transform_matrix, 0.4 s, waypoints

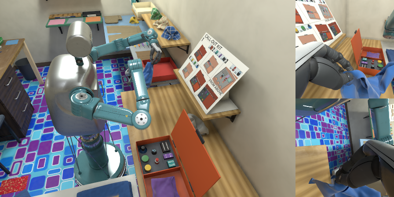R 374 -18 323, 41 19 -89, -49 87 -5, 0, tips 14 39 125, 21 46 124, 4 48 126. L 513 115 361, -49 -49 -73, -58 80 -14, 0, tips 18 -45 122, 26 -58 125, 5 -52 123. Base. Camera 234 -949 1012, 17 73 -66, 97 -23 0
right matrix: -0.766 -0.494 0.412 0.374 -0.459 0.869 0.187 -0.018 -0.450 -0.046 -0.892 0.323; gripper: 0.000; thumb: 0.014 0.039 0.125; index: 0.021 0.046 0.124; middle: 0.004 0.048 0.126
left matrix: -0.650 -0.585 -0.486 0.513 -0.354 0.798 -0.487 0.115 0.672 -0.144 -0.726 0.361; gripper: 0.000; thumb: 0.018 -0.045 0.122; index: 0.026 -0.058 0.125; middle: 0.005 -0.052 0.123
base: 0.000 0.000 0.000

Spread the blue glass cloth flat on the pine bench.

right matrix: -0.800 -0.528 0.284 0.377 -0.514 0.848 0.129 -0.022 -0.309 -0.043 -0.950 0.363; thumb: 0.019 0.070 0.111; index: 0.018 0.029 0.115; middle: 0.005 0.037 0.120
left matrix: -0.488 -0.673 -0.556 0.515 -0.305 0.728 -0.614 0.112 0.818 -0.130 -0.561 0.323; thumb: 0.018 -0.067 0.111; index: 0.020 -0.039 0.117; middle: 0.005 -0.048 0.121
